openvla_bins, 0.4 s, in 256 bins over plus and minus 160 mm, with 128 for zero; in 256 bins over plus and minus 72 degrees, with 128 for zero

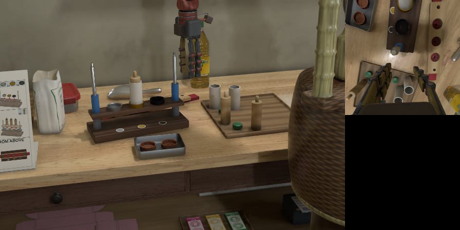R 57 -159 1817, 3 92 38, -51 -31 80, 60. Camera 742, -3 -92 -39

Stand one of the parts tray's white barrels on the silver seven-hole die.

179 128 173 128 141 134 116
